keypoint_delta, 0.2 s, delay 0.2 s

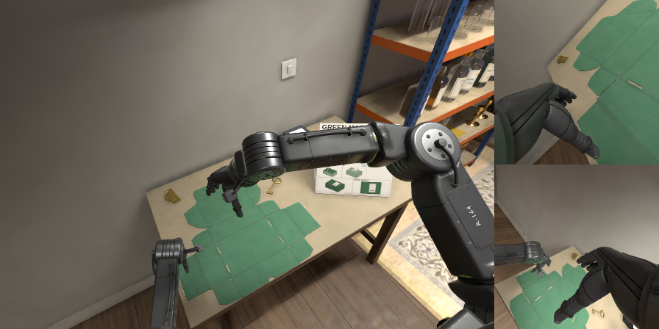R -89 473 385, -9 99 -7, -73 -2 68, 81, tips 13 -10 103, 18 89 104, 3 90 105, -11 90 102, -24 88 86. L -278 822 436, 4 100 -8, 40 -9 -91, 81, tips 13 10 103, 18 -89 104, 3 -90 105, -10 -90 102, -24 -88 86. Base. Camera 1672, -5 68 73, 100 8 0

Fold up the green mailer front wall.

R522578627470504499467486494r500500500 L500500500500500500500500500t500500500i500500500m500500500r500500500l500500500 B500500500
